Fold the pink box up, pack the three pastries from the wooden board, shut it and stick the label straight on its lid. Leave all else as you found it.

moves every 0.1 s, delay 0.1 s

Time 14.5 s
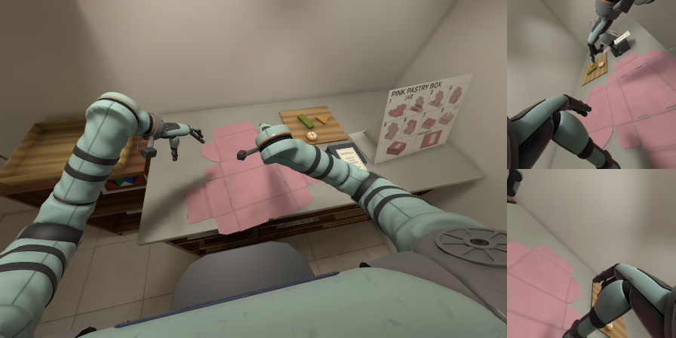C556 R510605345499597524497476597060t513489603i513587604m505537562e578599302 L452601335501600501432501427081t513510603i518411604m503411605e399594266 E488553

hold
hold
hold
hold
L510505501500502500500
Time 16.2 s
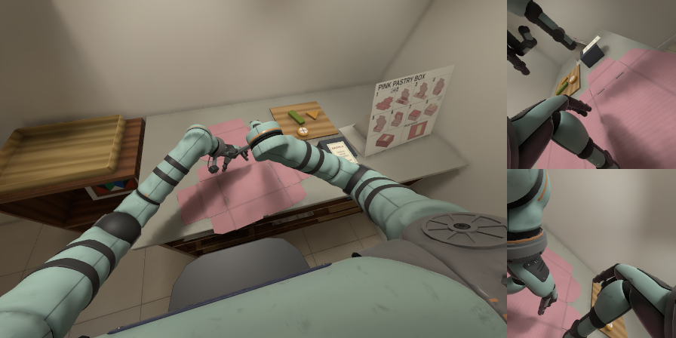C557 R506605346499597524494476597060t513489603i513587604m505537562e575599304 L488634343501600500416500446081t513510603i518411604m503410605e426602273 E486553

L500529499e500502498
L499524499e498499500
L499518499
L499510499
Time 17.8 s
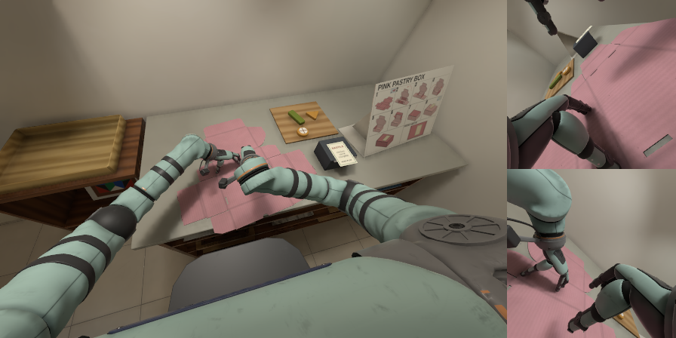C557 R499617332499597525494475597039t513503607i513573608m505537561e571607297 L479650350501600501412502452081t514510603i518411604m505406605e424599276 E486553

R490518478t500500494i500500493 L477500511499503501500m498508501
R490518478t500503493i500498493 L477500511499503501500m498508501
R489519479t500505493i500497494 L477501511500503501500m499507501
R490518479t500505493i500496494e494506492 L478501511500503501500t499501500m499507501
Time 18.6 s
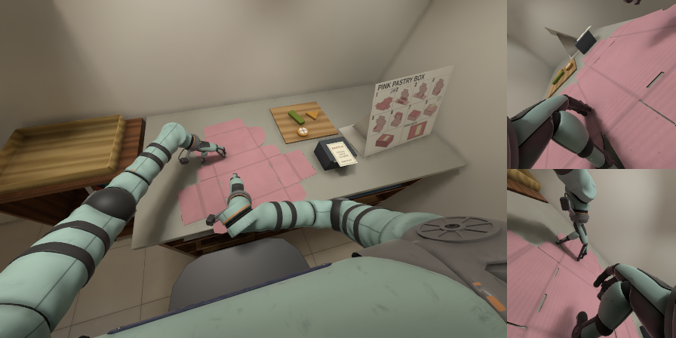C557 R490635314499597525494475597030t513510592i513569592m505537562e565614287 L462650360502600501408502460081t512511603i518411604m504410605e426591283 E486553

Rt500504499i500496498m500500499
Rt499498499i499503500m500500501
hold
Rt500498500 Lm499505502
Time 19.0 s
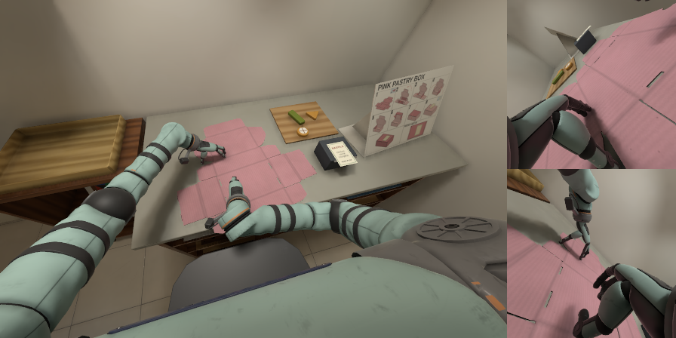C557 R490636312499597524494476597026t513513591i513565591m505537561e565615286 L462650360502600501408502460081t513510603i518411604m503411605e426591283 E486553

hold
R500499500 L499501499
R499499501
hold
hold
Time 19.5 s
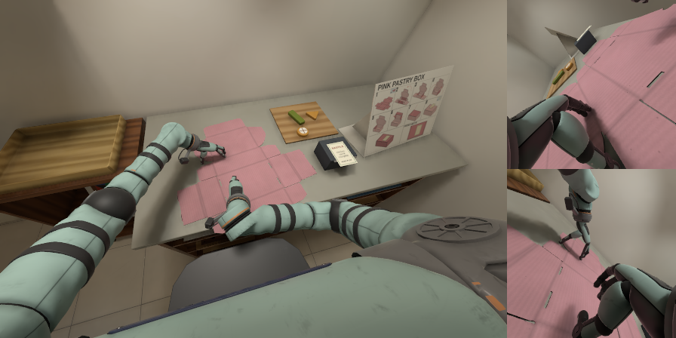C557 R490636313499597524494476597029t513511591i513568591m505537562e565615287 L462649360502600501408502460081t513510603i518411604m503411606e426591283 E486553

hold
Lm499504501
hold
hold
hold
hold
Lm499503500
hold
hold
R500499499
Lm500503501
hold
hold
hold
Lm499503502
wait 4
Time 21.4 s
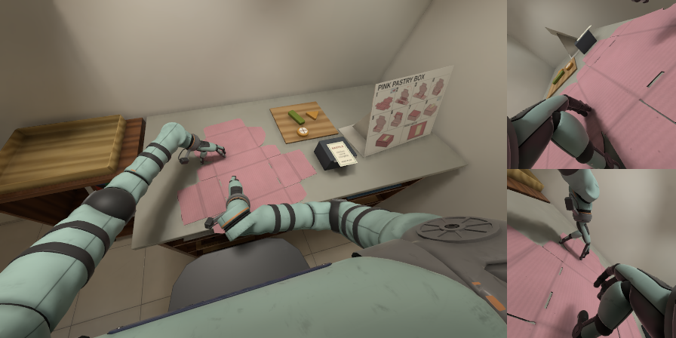C557 R490636313499597524494476597029t513511591i513568591m505537562e565615287 L462649360502600501408503460081t513510603i518411604m503411606e426591283 E486553

Lm499502501
hold
hold
hold
Lm499502500
hold
hold
hold
hold
Lm499502501
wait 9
Lm499502502
hold
hold
hold
hold
Lm499502500
hold
hold
hold
hold
hold
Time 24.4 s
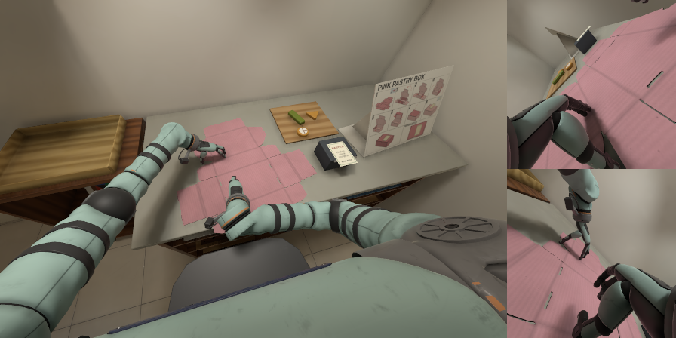C557 R490636313499597524494476597029t513511591i513568591m505537562e565615287 L462650360502600501408502460081t513510603i518411604m503410605e426591283 E486553

hold
Lm499501501
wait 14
Lm499502500
hold
hold
hold
hold
hold
Lm499502501
hold
Lm499502502
hold
hold
hold
hold
hold
hold
hold
Lm499501500
hold
hold
hold
hold
hold
hold
hold
hold
hold
hold
hold
Lm499502501
hold
hold
L500500499
R501498500 Le498502501
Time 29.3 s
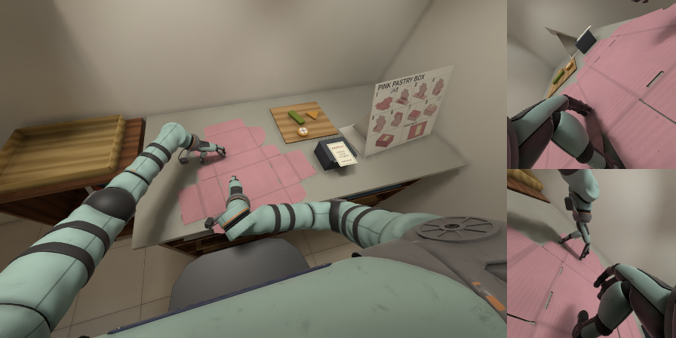C557 R490636313499597524494476597029t513511591i513568591m505537562e565615287 L462650360502600501408502460081t513510603i518411604m503410605e426591283 E486553

Re499508500 Le495507500
R500499499e497511499 Le494510500
Re497509499 L499501499
R500499500 Lm499501501
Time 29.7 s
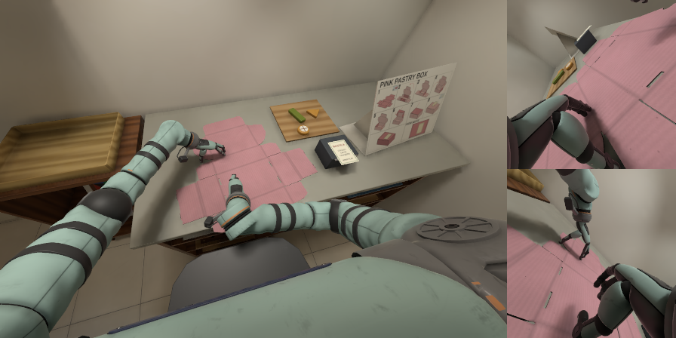C557 R490633312499597524494476597029t513511591i513568591m505537562e564615285 L462647359502600501408502460081t513510603i518411604m503411605e424591282 E486553

hold
hold
hold
hold
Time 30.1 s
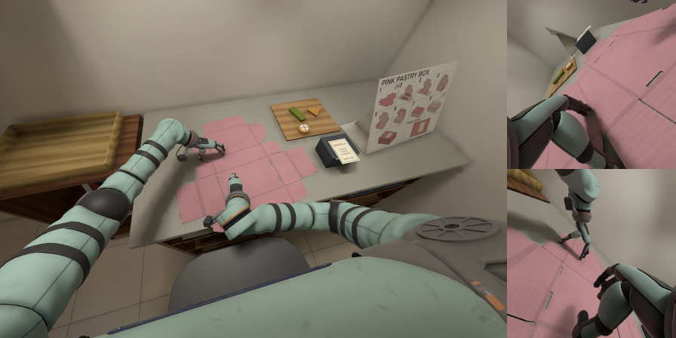C557 R490632312499597524494476597029t513511591i513568591m505537562e564616285 L462646358502600501408502460081t513510603i518411604m503410605e423591282 E486553

Lm499503501
hold
hold
hold
hold
hold
Lm500503501
hold
hold
hold
hold
hold
hold
hold
Lm499504501
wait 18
Lm500504500
hold
Lm500504501
L500500499
hold
hold
hold
hold
hold
hold
hold
hold
Re500505492
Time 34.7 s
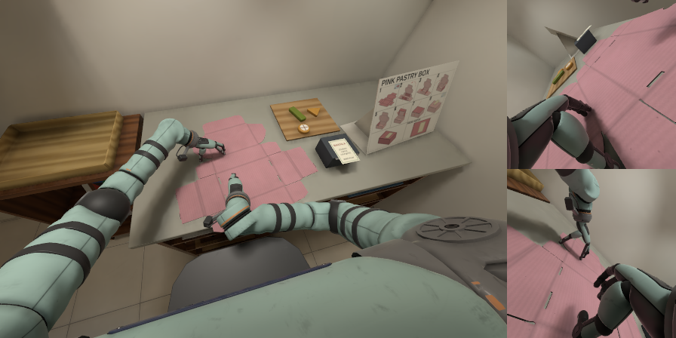C557 R490632311499597524494476597029t513511591i513568591m505537562e564616285 L462646358502600501408502460081t513510603i518411604m504411605e423591282 E486553

R500499499500500501500e498512475
Re495516461
Re492515456
Re490513455
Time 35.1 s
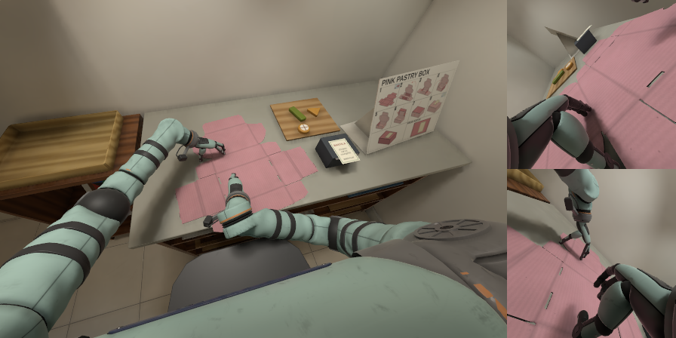C557 R490632311498597524494476597029t513511591i513568591m505537562e563620274 L462646358502600501408502460081t513510603i518411604m504411605e423591281 E486553

Re487510454
Re488505464 Lm500503502
hold
hold
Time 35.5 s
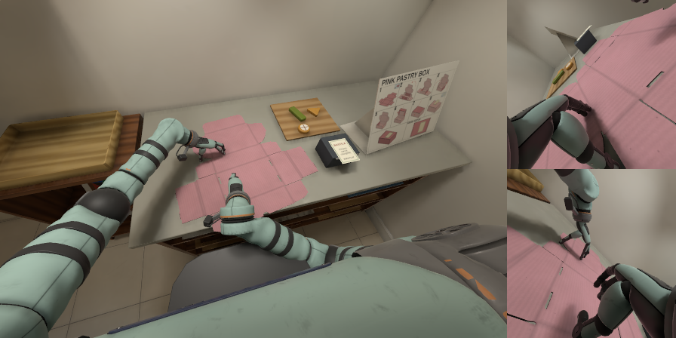C557 R490632311498597524494476597029t513511591i513568591m505537562e558624256 L462646359502600501408502460081t513510603i518411604m503410606e423591282 E486553

R501499500
hold
Lm500503500
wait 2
Lm499503501
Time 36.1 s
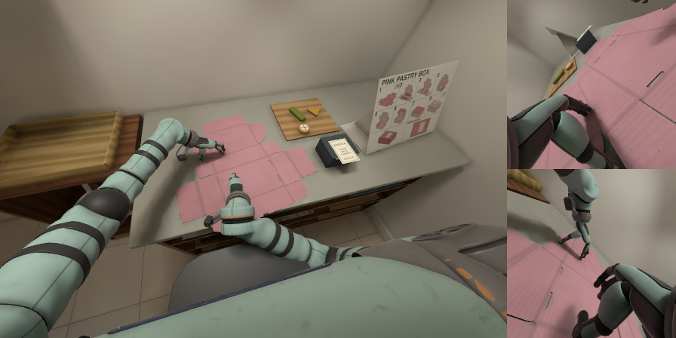C557 R490632311498597524494476597029t513511591i513568591m505537562e558624255 L462646358502600501408502460081t513510603i518411604m504410605e423591282 E486553

R503499500 L500498499
R512499504500501500500 L500488499
R522500508500502500500 L500478497500500501500
R533501511500503500500 L501475489501499500500m500499499
R541501513500504500500 L502478478501498498500m501498499
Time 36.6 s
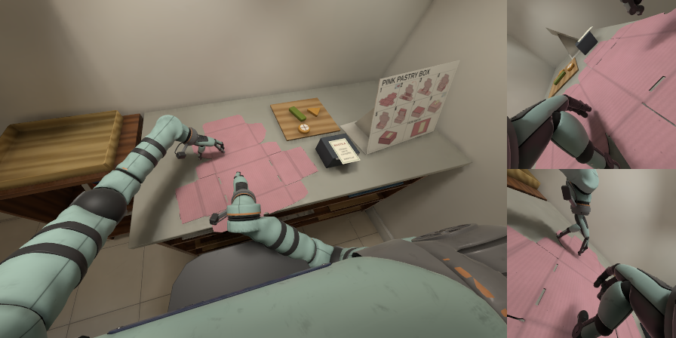C557 R495632313498597524495476597029t513511591i513568591m505537562e562624254 L462641358501600501408501460081t513510603i518411604m503413606e421590281 E486553

R544501513500504499500e535496501 L503486464501496497500
R544501514501504499500e537493503 L504493453502495496500m501498500
R545501516501504500500e537491501 L504495450502495495500m500499500
R545501516500504500500e536490500 L504495450502495494500
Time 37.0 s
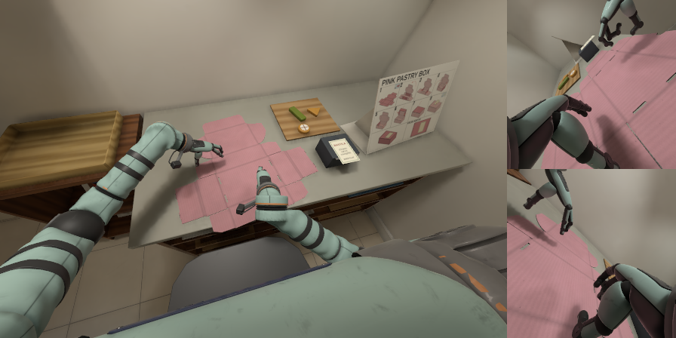C557 R514634319500597524501476597029t513511591i513568591m505537562e577623254 L463635344504600504411506455081t513510603i518411604m504411605e408597268 E486553

R545502515500504499500e535488500 L505496450502495495500
R544501515500504499500e535485500 L505496450502495495500
R544501515500504500500e534483499 L505495450502495495500
R545502516501504500500e534481498 L504496450502495495500
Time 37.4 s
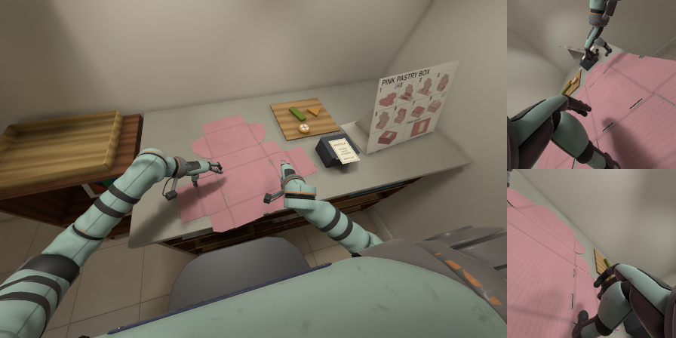C557 R534635327501597524506476597029t513511591i513568591m505537562e593617254 L465633322511599509416515448081t513510603i518411604m503410605e399604249 E486553

R545502515501504499500e532480498 L504496450502495495500
R541504514500504499500e528480498 L504499453501496495500
R530511510500503500500 L503507464501497497500
R519517506 L502514477501498498500
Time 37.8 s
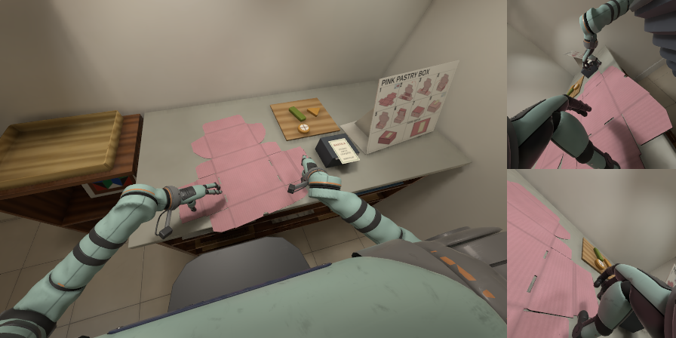C557 R554637334503597524511476596029t513511591i513568591m505537562e608608254 L467632301518597514421522443081t513510603i518411604m503410605e396608227 E486553

R508520503 L501520489
R501519500 L500519497
R500510499 L500511499
L500502499
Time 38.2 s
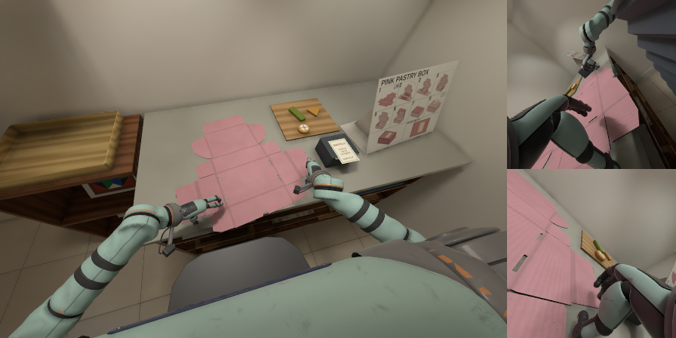C557 R559645336503597524513476596029t513511591i513568591m505537562e610606252 L468640296519597515423524441081t513510603i518411604m503410605e399610218 E486553

hold
hold
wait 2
L499498500
hold
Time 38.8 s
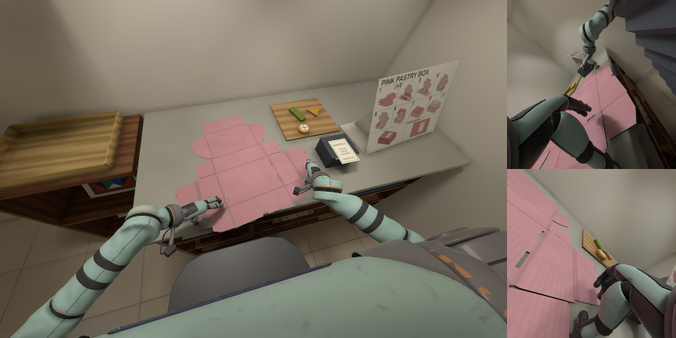C557 R559646336503597524513476596029t513511591i513568591m505537562e610606252 L468641295519597515423524441081t513510603i518411604m503410605e399610218 E486553

L499499499
hold
hold
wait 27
R501504500 L501503499
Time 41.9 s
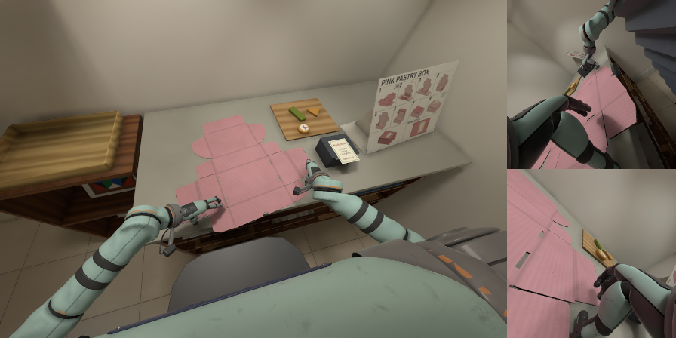C557 R559646336503597524513476596029t513511591i513568591m505537562e610606252 L467641295519597515423524441081t513510603i518411604m503410605e399610218 E486553

R501508500 L502507500
R499505500 L501505501500499500500
R496500501t499500500 L498501502
R490500502500501500500 L490499506500501500500
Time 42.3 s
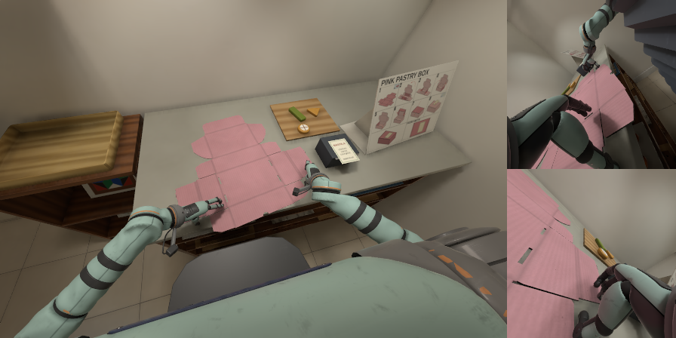C557 R559648336503597524513476596029t512511591i513568591m505537562e609607252 L468644296519597515423524441081t513510603i518411604m503410605e400611218 E486553

R484500503500502500500 L483499511500503500500
R480500504500503500500e481514508 L478499513500503500500e486490510
R478500504501503500500t502499500e479514508 L476499514500503500500
R478500504501503500500e477514507 L477499513500503500500
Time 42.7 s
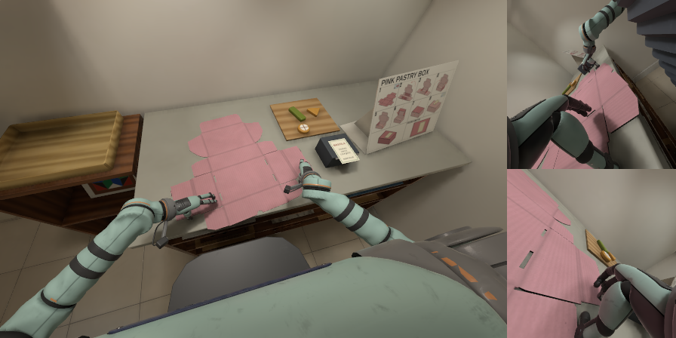C557 R553648337504597523515476596028t510511591i513568591m505537562e603611254 L461644300519597514421524443081t513510603i518411604m503410605e395607221 E486553

R478500503500503500500t503498500e476513506 L477498513500503500500
R478500503500503500500t504498500e475512506 L477498513500503500500
R479499504501504500500t505498500e475511506 L477498513500502500500
R479500504501504500500e476510506 L477499514500502500500
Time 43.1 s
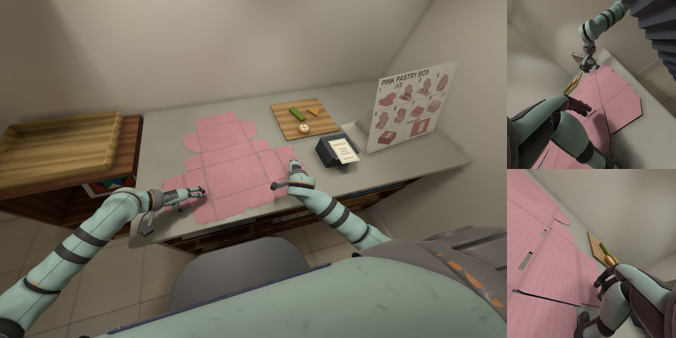C557 R543648340505597523520476595029t512511591i513568591m505537562e593617257 L450644307520597513418524448081t513510603i518411604m503410605e390602226 E486553

R478500503500503500500 L478499514500503500500
R478500503500503501500 L478498513500503501500
R479500504501503500500 L478498513500503501500
R480500503501503500500 L479498512500503500500
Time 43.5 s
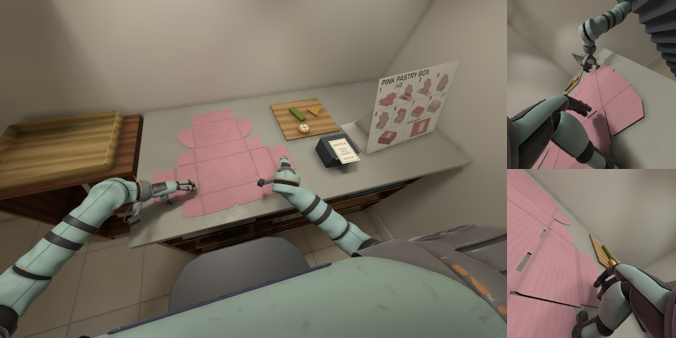C557 R533648341506597523525476594030t513510591i513568591m505537562e582621260 L440644313521597512416524451081t513510603i518411604m503410605e387598230 E486553

R482500502501503500500 L481498511501502500500
R490500501 L489498506
R497500500
Rt501500499
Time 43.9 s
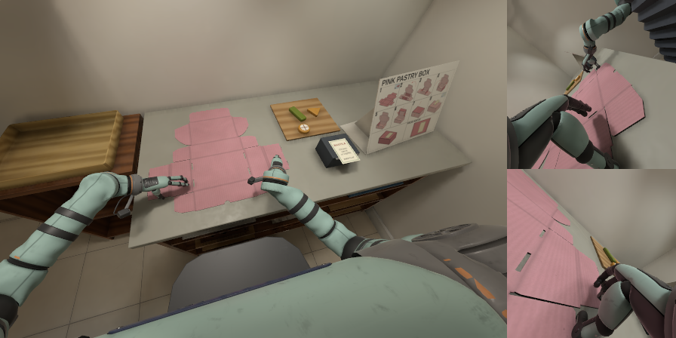C557 R528648342507597523527476593030t514510591i513568591m505537562e575622261 L433643317521597512415525453081t513510603i518411604m503410605e387597234 E486553

L501499499
hold
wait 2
Rt500499500
hold
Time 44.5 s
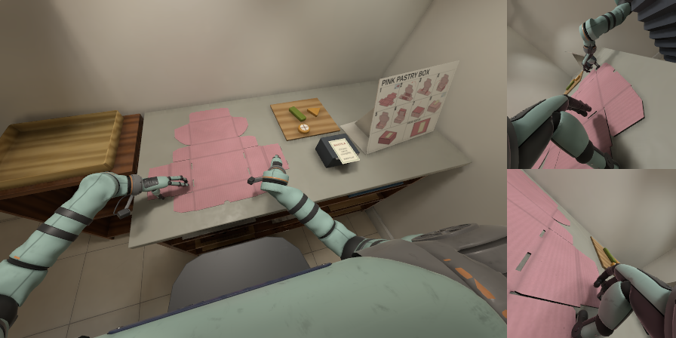C557 R527648342507597523527476593029t514510591i513568591m505537562e574622262 L433643317521597512415524453081t513510603i518411604m503410605e386597233 E486553

Rt499499500
R501500499500500500500
hold
hold
hold
Rt499500500
hold
hold
hold
hold
hold
hold
Rt499500500
hold
hold
hold
Rt499499500
hold
hold
hold
Rt499500500
hold
hold
hold
hold
hold
hold
hold
hold
hold
hold
hold
hold
hold
hold
Rt500499500
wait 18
Rt500500499
hold
R501498499 L501497499
R502491498 L502487497
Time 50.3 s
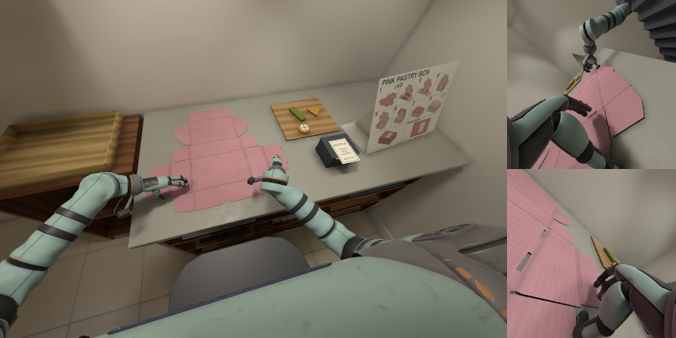C557 R527648342507597523527476593029t513511590i513568591m505537562e574622261 L433643317521597512415524453081t513510603i518411604m503410605e386597233 E486553

R501483495t500499500e500500500 L503477497499501500500
R497479491500499500500 L509480507499501502500
R491480487500497500500 L516489519498501503500
R480488481500494500500 L521497529498502504500
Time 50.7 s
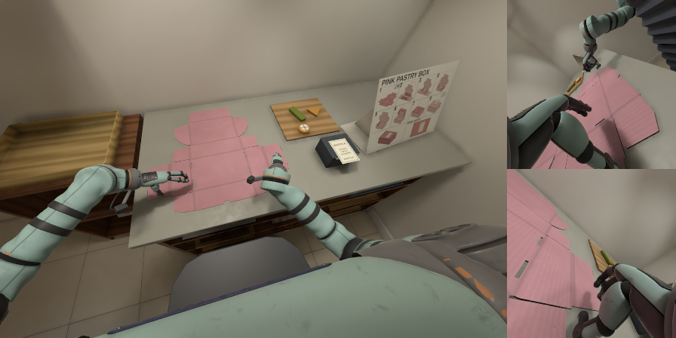C557 R526641340506597523526476594029t513510591i513568591m505537562e573623261 L436637319519598511414522454081t513510603i518411604m503410605e384594236 E486553

R471495476500492500500 L524502535498502505500
R468498473500491500500e492502493 L525505537498501506500
R467498472500491501500e492501495 L525505537498501506500
R468498472500491501500 L525504537498502506500
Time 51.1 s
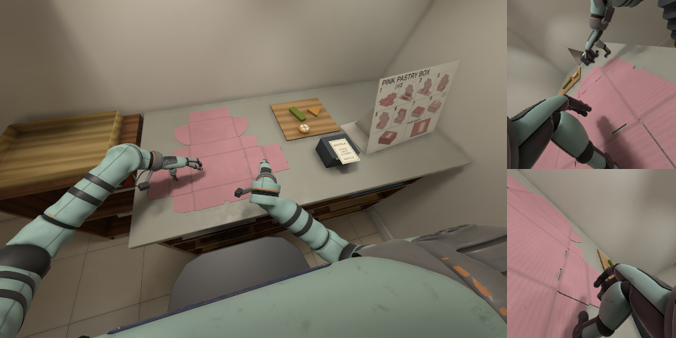C557 R513639329504597524514476596030t513510591i513568591m505537562e569624257 L446639334512599506412514455081t513510603i518411604m503410605e392594253 E486553

R467498472500490500500 L525504537498502506500
R467498472500490500500 L525505536498502506500
R468499473500491501500e488501498 L524505534498501505500
R472502477500492501500 L518508525499501504500
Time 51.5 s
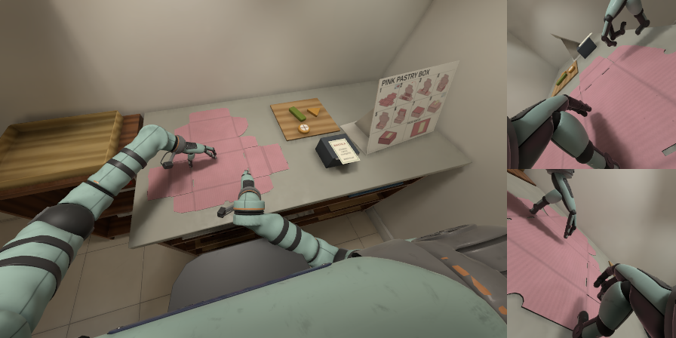C557 R498639317500597525500475597030t513510591i513568591m505537562e564624254 L456642351504600501409504458081t513510603i518411604m503410605e407591273 E486553

R477506482499493500500 L511512514
R486512490499496500500 L505515506
R495514497 L501516501
R500509500 L499514498
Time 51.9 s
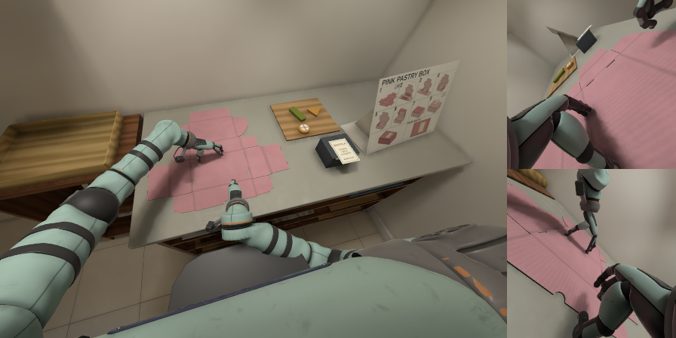C557 R489642311499597524493476597030t513510591i513568591m505537562e560625253 L460646357502600501409502459081t513510603i518411604m504411605e418589281 E486553

L499514498499500502500
R500500503 Lm500499501
hold
hold
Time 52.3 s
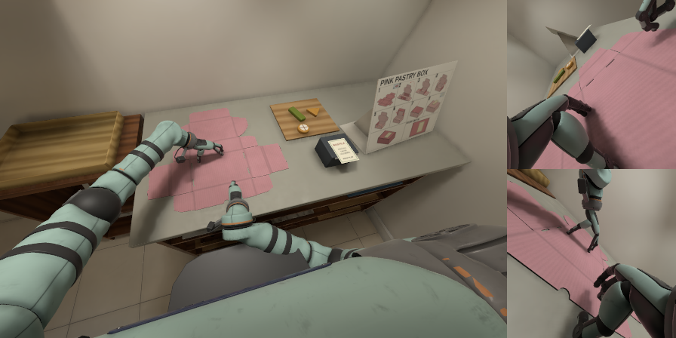C557 R489645312498597524493476597030t513510591i513568591m505537562e561625255 L460647358502600502409503459081t512511603i518411604m504411604e419589282 E486553

Lm499498502
R500499503
hold
R499499503 Lt501498500m499498502
hold
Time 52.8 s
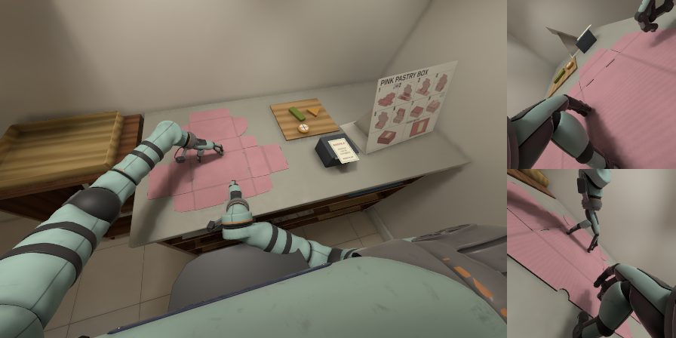C557 R489645312498597524493476597030t513510591i513568591m505537562e561625256 L460646358502600502409503459081t512511603i518411604m504411604e419589282 E486553

R500500502 Lt501497500m499497502
hold
Lt501496501
Lt502495501m499498502
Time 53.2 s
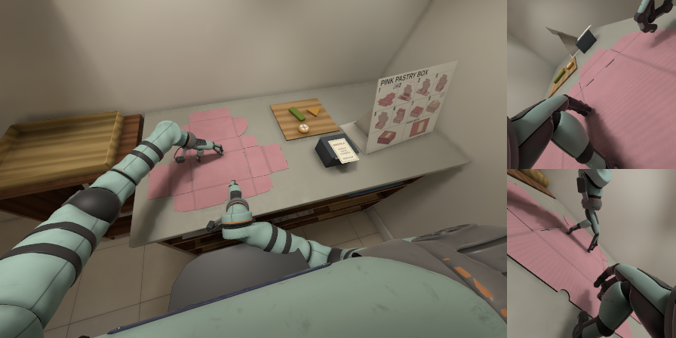C557 R489645312498597524493476597030t513510591i513568591m505537562e561625256 L460646358502600503409503459081t513510602i518411604m504410605e419589282 E486553

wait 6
Lm499499501
hold
Lm498500501
hold
hold
Lt501496501m498500501
hold
hold
L500514499t502496501
hold
hold
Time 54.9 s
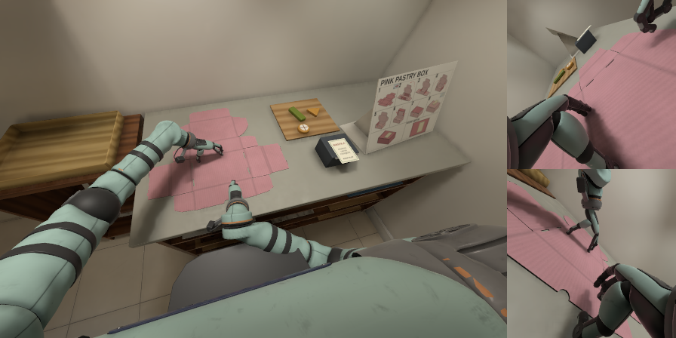C557 R489645312498597524493476597030t513510591i513568591m505537562e561625256 L460646358502600503409503459081t513510602i518411604m503410605e419590282 E486553

Lm499500501
hold
hold
hold
Lm498500501
hold
hold
hold
hold
hold
hold
hold
Lm498501502
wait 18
Lm499501502
hold
hold
hold
hold
hold
hold
hold
hold
hold
hold
hold
hold
hold
Lm498502502
hold
hold
hold
hold
Lm498502501
hold
hold
Lt503496501
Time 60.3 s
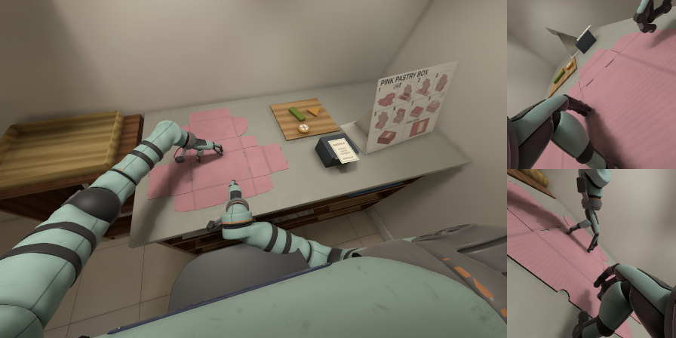C557 R489645312498597524493476597030t513510591i513568591m505537562e561625256 L460646358502600502409503459081t513510602i518411604m503410605e419589282 E486553

hold
hold
hold
hold
Lm499501502
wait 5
Lm498502502
Lt502496500
hold
hold
R500507504
R500514506e505499508 Lm498502503
R499510508
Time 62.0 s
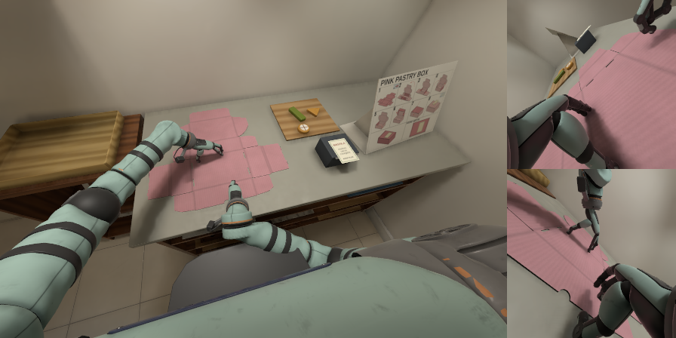C557 R489646313498597524493476597030t513510591i513568591m505537562e561625256 L460646358502600503409503459081t513510602i518411604m503410605e419589282 E486553

R498503510
R497501512
R497501513t501500500 Lt503496501m499503501
R499501509
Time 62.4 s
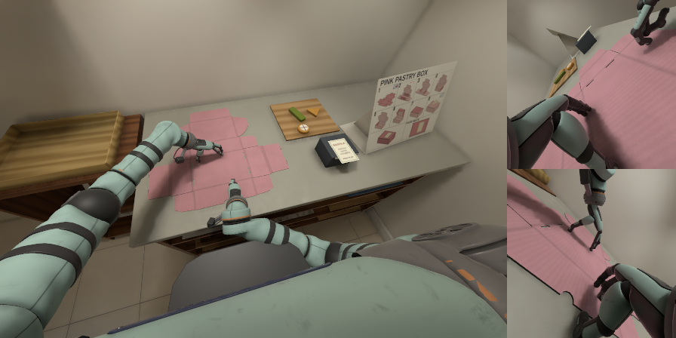C557 R488648316498597524493476597029t512510591i513568591m505537562e561624260 L460646358503600503409504459081t512510602i518411604m503410606e419590282 E486553

hold
R500498505t501502500
R500494505t501503499
R500488505
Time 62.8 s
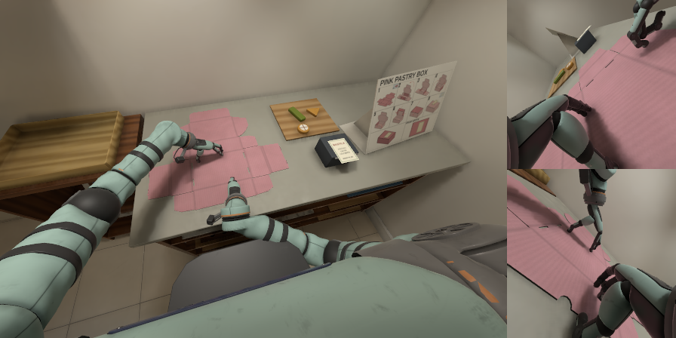C557 R487648318498597524492476597031t513508591i513568591m505537562e560624261 L460646358502600503409503459081t512510602i518411604m503410605e419590283 E486553

R500485506500500500500
R499482509t501504498 Lt504496501
R498481511 Lt504496501
R497482512t500499500e491499509 Lm500503502
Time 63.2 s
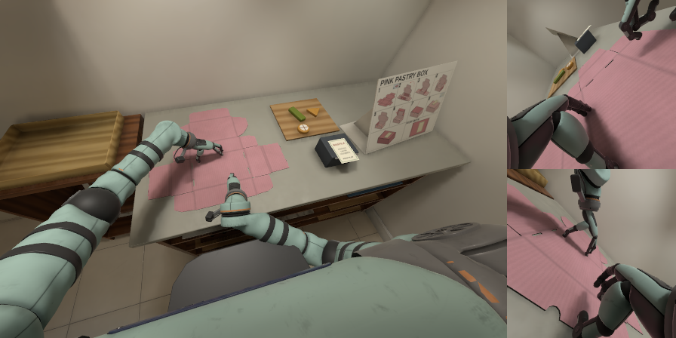C557 R487642319498597524492476597028t513511590i513568591m505537562e558624261 L460646358502600503409503459081t513510602i518411604m503410605e419589282 E486553

R497483512
R498490508
R500497504 Lm499504502
hold
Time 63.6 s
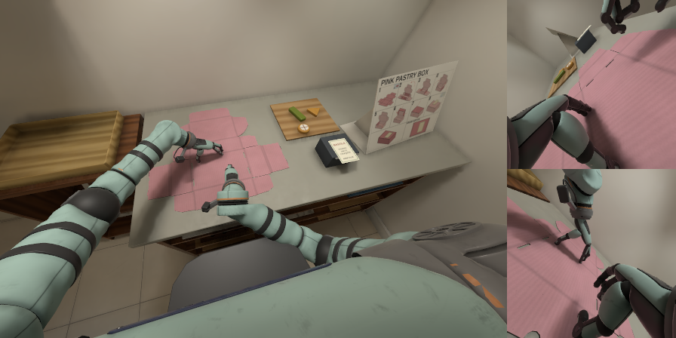C557 R486635322498597524492476597029t513511590i513568591m505537562e554623263 L460646358502600503409503459081t514510602i518411604m504410605e419589282 E486553

hold
Lt502496501
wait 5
Lt502496500
hold
hold
hold
Lt502496501
hold
hold
Lt502495501
hold
hold
hold
hold
Lt501495501m499505502
hold
hold
hold
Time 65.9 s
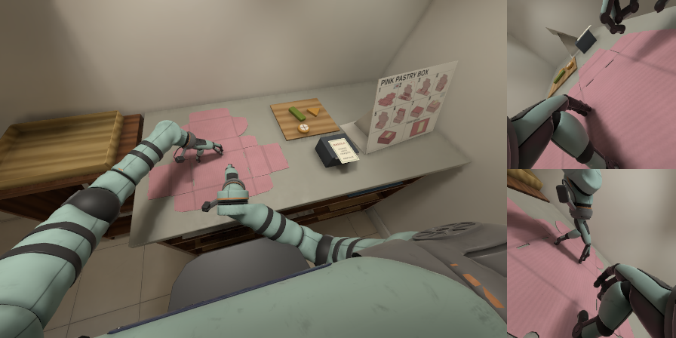C557 R486635323498597524492476597029t513511591i513568591m505537562e554623263 L460646358502600503409503459081t513510602i518411604m504410605e419589282 E486553

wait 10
Lm500505502
hold
hold
hold
Lm499506502
hold
hold
hold
Lt502495501
hold
hold
hold
hold
Lm500506502
hold
hold
hold
hold
hold
R505507487
R509516475500499500500 Lm499506503
R508523478
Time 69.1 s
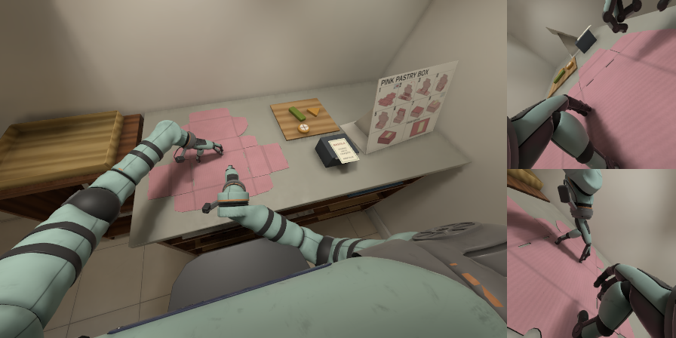C557 R487636320498597524492476597029t513511591i513568591m505537562e556624261 L460646358502600502409503459081t514511602i518411604m504410605e419589282 E486553

R505528486e516500494
R502523495
R501514502
R500507504
